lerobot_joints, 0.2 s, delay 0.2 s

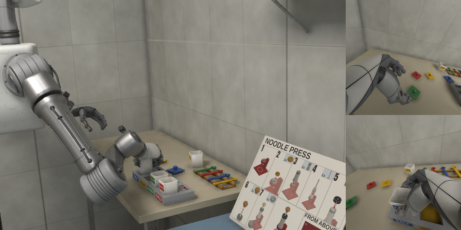R joints 19 40 -63 120 -1 -42 104, 495 -8 80, 1 73 -69, 100 0 1, 48, tips 13 17 134, 25 81 136, 6 81 135, -11 81 132. L joints -38 71 -7 135 7 -20 108, 406 366 160, 28 -65 -70, -92 -40 0, 63, tips 12 -11 134, 24 -91 136, 7 -90 135, -11 -91 131. Torso joints 792. Base. Camera -57 -1558 612, 39 89 -21, 91 -41 -6
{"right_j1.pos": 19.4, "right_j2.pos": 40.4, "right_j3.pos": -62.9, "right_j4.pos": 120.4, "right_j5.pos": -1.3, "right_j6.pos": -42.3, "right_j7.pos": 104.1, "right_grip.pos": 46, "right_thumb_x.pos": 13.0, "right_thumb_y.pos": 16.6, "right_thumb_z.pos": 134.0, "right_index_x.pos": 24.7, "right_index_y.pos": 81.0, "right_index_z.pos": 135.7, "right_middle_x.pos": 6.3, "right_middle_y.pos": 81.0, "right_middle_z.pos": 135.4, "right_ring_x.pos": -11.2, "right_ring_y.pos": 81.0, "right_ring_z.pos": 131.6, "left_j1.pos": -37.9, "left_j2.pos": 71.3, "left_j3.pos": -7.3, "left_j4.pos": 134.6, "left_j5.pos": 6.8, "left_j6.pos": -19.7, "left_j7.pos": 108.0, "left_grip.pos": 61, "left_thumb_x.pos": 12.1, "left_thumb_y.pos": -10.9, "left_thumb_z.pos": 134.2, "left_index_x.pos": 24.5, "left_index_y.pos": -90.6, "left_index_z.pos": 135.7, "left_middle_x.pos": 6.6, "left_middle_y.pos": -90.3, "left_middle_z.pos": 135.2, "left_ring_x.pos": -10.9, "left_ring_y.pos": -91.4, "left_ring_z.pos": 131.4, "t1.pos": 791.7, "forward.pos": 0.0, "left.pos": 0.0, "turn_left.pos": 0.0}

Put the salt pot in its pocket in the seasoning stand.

{"right_j1.pos": 18.6, "right_j2.pos": 39.9, "right_j3.pos": -62.8, "right_j4.pos": 119.1, "right_j5.pos": -1.9, "right_j6.pos": -41.1, "right_j7.pos": 103.8, "right_grip.pos": 32, "right_thumb_x.pos": 13.0, "right_thumb_y.pos": 29.7, "right_thumb_z.pos": 132.0, "right_index_x.pos": 24.0, "right_index_y.pos": 72.7, "right_index_z.pos": 134.6, "right_middle_x.pos": 6.2, "right_middle_y.pos": 75.9, "right_middle_z.pos": 134.5, "right_ring_x.pos": -11.2, "right_ring_y.pos": 80.0, "right_ring_z.pos": 131.3, "left_j1.pos": -37.9, "left_j2.pos": 71.3, "left_j3.pos": -7.3, "left_j4.pos": 134.6, "left_j5.pos": 6.8, "left_j6.pos": -19.7, "left_j7.pos": 108.0, "left_grip.pos": 61, "left_thumb_x.pos": 11.9, "left_thumb_y.pos": -11.1, "left_thumb_z.pos": 134.2, "left_index_x.pos": 24.4, "left_index_y.pos": -90.5, "left_index_z.pos": 135.7, "left_middle_x.pos": 6.6, "left_middle_y.pos": -90.1, "left_middle_z.pos": 135.2, "left_ring_x.pos": -10.9, "left_ring_y.pos": -91.2, "left_ring_z.pos": 131.5, "t1.pos": 791.8, "forward.pos": -0.1, "left.pos": 0.1, "turn_left.pos": 0.0}
